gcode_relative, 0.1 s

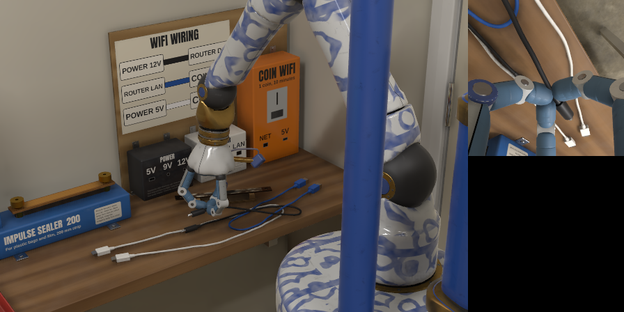R 426 180 62, 0 10 -99, -57 81 8, 2, tips 0 -2 132, 11 8 132, -9 5 130. Base. Camera -832 681 790, 83 -37 -41, -41 -91 -2

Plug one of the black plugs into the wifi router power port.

G91 G1 X7.8 Y-8.0 Z14.0 A0.0 B0.0 C-5.1 S0.0
